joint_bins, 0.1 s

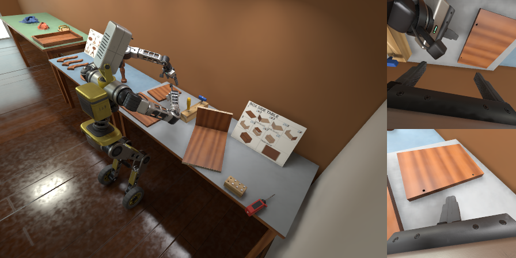R joints 51 25 -61 79 -119 41 -31, 593 -20 796, 50 59 -63, 86 -42 29, 0. L joints 109 0 -114 62 -82 66 -128, 597 -22 959, 41 -2 -91, 14 99 4, 109. Torso joints 346. Base. Camera -523 -1046 1780, 62 42 -66, 62 -78 9

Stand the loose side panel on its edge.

135 121 121 129 105 143 147 0 125 137 130 125 128 123 121 254 128 128 128 128
